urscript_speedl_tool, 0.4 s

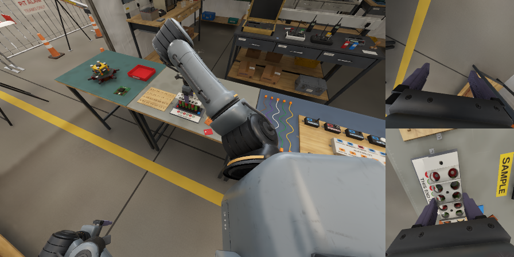R -25 608 674, 0 100 1, 41 -1 91, 59. L -375 696 -71, 0 100 0, -8 0 -100, 94. Base. Head -85 55. Camera 716, 0 82 57, 100 0 0

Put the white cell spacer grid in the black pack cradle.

speedl(in_tool([-0.002, -0.002, 0.057, 0.00, 0.00, 0.00]), a=5) # right
rq_move(121) # right
speedl(in_tool([0.000, 0.000, 0.000, 0.00, 0.00, 0.00]), a=5) # left
rq_move(0) # left
set_base([0.000, 0.000, 0.000])
set_head([0.00, 0.00])
